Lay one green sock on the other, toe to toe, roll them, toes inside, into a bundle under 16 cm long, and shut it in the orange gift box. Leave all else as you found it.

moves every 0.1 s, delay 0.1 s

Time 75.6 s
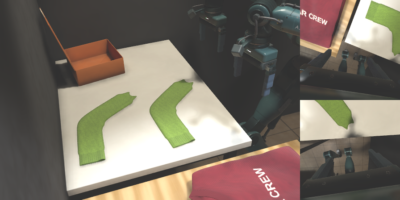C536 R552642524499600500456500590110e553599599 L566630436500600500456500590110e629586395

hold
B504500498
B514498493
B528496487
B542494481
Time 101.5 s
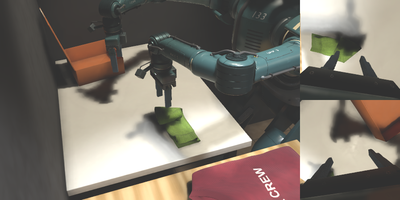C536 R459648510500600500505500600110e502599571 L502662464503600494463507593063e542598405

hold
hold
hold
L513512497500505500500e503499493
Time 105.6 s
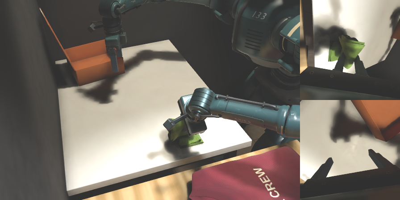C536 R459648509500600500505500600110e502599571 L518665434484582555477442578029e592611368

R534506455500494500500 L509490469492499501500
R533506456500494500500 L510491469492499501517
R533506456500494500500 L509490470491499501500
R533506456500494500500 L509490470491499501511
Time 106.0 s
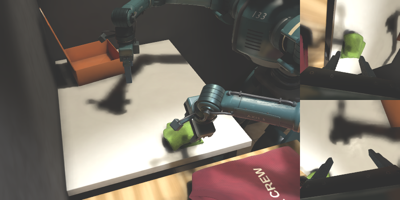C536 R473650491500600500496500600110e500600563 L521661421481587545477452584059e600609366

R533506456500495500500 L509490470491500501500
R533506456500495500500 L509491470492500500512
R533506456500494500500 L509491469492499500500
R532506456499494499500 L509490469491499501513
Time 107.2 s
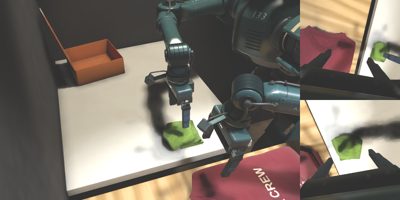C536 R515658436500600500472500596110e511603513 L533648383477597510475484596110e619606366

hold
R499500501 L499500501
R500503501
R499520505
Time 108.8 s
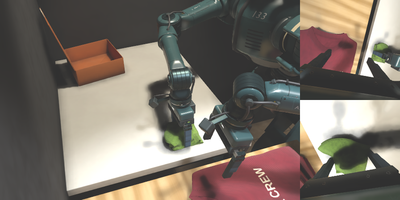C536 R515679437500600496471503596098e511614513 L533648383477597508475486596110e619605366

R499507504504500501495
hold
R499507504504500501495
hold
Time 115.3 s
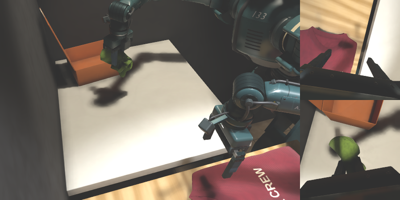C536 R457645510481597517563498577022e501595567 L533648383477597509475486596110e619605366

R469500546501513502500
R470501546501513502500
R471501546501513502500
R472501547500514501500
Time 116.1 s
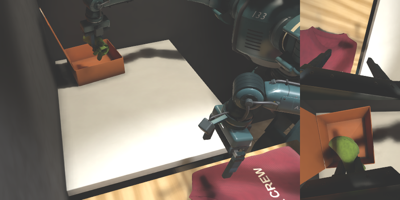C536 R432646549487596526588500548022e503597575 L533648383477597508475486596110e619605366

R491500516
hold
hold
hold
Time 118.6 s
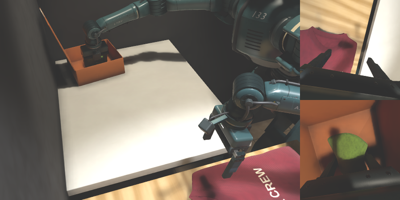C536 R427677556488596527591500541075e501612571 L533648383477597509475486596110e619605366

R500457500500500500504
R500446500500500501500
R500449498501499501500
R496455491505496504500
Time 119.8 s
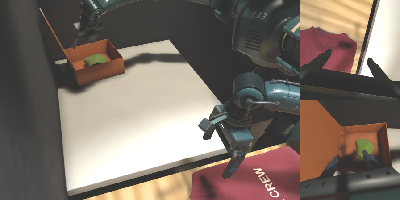C536 R420639541458580544578506562076e501593564 L533648383477597508475486596110e619606366

R490483476511490510500
R490483476511490510500
R490482476511490510500
R491482475511490510500
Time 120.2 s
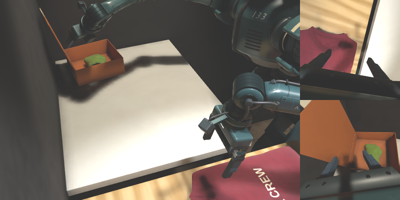C536 R416632530441565548566505575076e501591558 L533648383477597508475486596110e619606366

R492484477510490509500
R495490485507494506500
hold
R499500500500500500500
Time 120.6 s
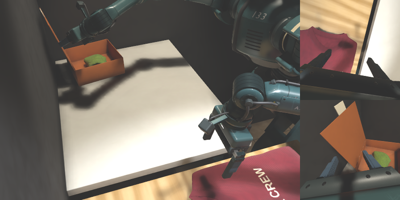C536 R413625521428550548556502583076e501589552 L533648383477597509475486596110e619606366

hold
hold
hold
hold
R489507507500500500496
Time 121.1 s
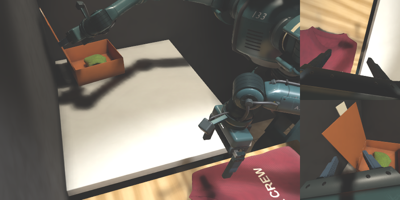C536 R413625521428550547556502583076e501589552 L533648383477597509475486596110e619606366

R477515513
R471519515
R475516513500500500495
R492505510499500501500
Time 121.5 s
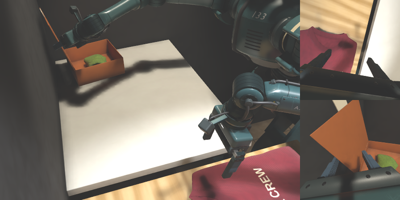C536 R404631526428550548556502583068e500594549 L533648383477597508474486596110e619606366

R511494506497501502495
R523488507495503504500
R526489507493505504500
R523487508489506505500
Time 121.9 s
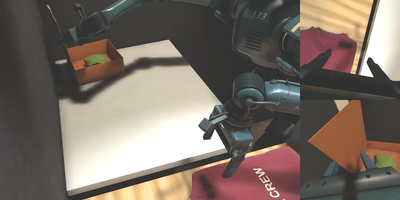C536 R407629529427550547557506582062e501592555 L533648383477597509475486596110e619606366

R519483509486507505500
R516482510484509505500
R515484511484509506500
R515488515485510507500
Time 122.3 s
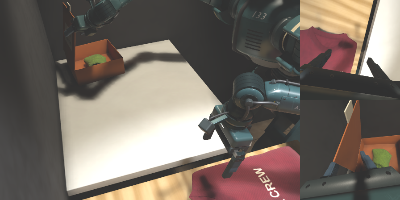C536 R416622533428554544565529570062e503587566 L533648383477597509475485596110e619606366

R516492519487511507500
R517498523488512507500
R519503526489512507497
R525513527490513507500
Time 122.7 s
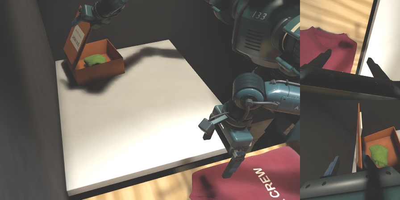C536 R423620541429555545570548552062e506586576 L533648383477597509475485596110e619606366

R530522525491512505500
R532533520493509502500
R531540515496506501500
R527543510498503499500
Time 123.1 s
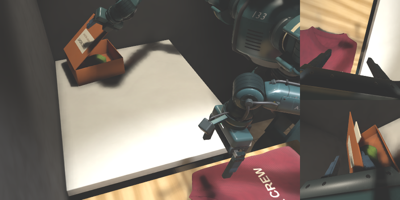C536 R436630551433556548573558535059e510591588 L533648383477597509475485596110e619606366

R523542507
R519538504
R516534503501500499500
R514522503
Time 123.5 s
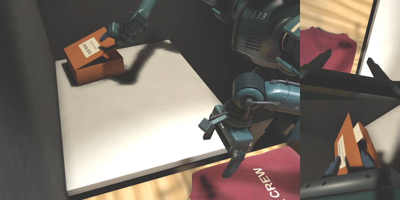C536 R445647554434557549574558533059e511598594 L533648383477597509475486596110e619606366

R514511505
R514505506
R513504506
R508503504
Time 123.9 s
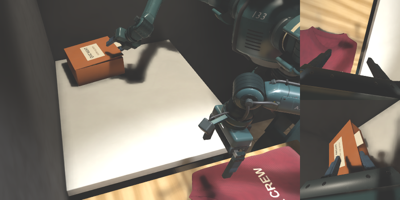C536 R451652556434557549575557534059e513600596 L533648383477597509475486596110e619606366

hold
hold
hold
R506488486497498496514e498490495
R512476472495496492528
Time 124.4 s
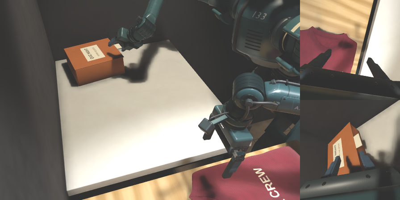C536 R452653557434557549575557534059e513601598 L533648383477597509475486596110e619606366

R516468464494494491500
R516470465494494490531
R515470466493494490500
R514473468494494491500
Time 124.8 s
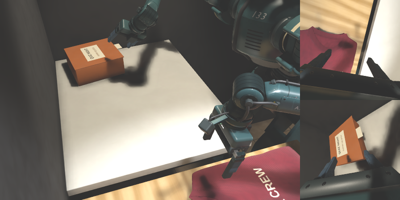C536 R458641543439569539579550535087e512594594 L533648383477597508475486596110e619606366

R509483480496496494500
R503494493
R500500500
hold
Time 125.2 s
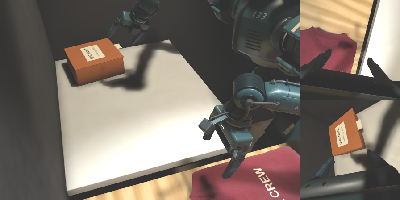C536 R462634535443576531581545537100e511590591 L533648383477597509475486596110e619606366

hold
hold
hold
hold
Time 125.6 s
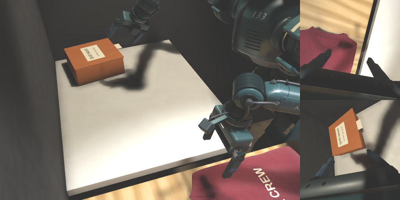C536 R462634535443576531581545537100e511590591 L533648383477597509475486596110e619606366

hold
hold
hold
hold
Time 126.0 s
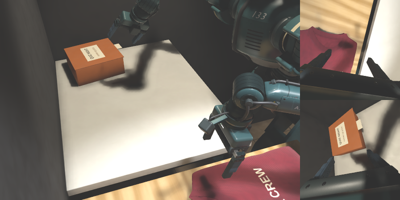C536 R462634535443576531581545537100e511590591 L533648383477597509475486596110e619606366

done
